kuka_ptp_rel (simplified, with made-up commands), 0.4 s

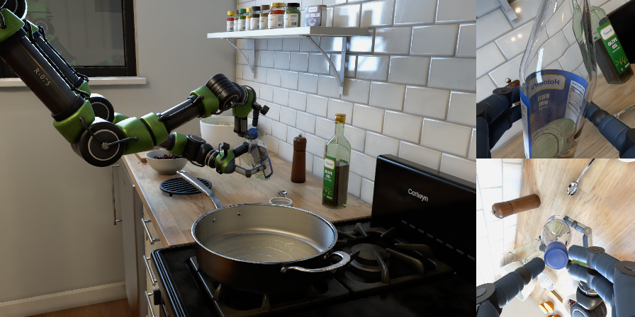R joints -14 28 84 41 -41 151, 752 45 239, 42 48 -77, -67 -40 -63, 26, tips 0 -21 143, 12 22 145, -12 22 145. L joints 3 31 42 80 -51 -41, 817 121 116, 95 -31 8, -20 -77 -60, 56, tips 0 36 144, 12 -37 146, -12 -38 146. Torso joints 755. Camera 243 -1172 485, 35 90 -25, 93 -35 1

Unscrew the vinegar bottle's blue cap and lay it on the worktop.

R: PTP_REL {A1 -0.64, A2 0.52, A3 -2.07, A4 -0.23, A5 1.57, A6 -0.83}
R: GRIP(41.6)
R: SET_thumb({thumb_x 0.0, thumb_y -8.2, thumb_z 2.0})
R: SET_index({index_x 0.0, index_y 6.1, index_z 1.6})
R: SET_middle({middle_x 0.0, middle_y 6.1, middle_z 1.6})
L: PTP_REL {A1 0.00, A2 -0.08, A3 0.16, A4 -0.05, A5 -0.01, A6 0.08}
L: GRIP(41.1)
